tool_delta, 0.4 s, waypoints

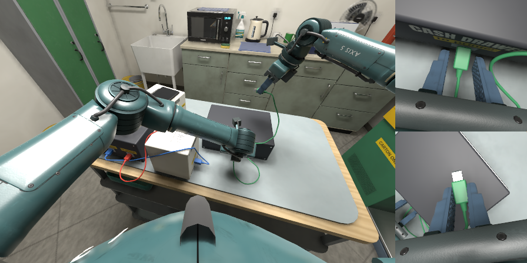R 245 288 515, -27 93 26, 68 -1 73, 17. L 148 486 371, 13 86 50, 97 0 -25, 31. Base. Head 0 45. Camera 542, 0 71 71, 100 0 0

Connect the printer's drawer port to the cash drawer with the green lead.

R500500500500500500492 L504500490500500500501 B500500500
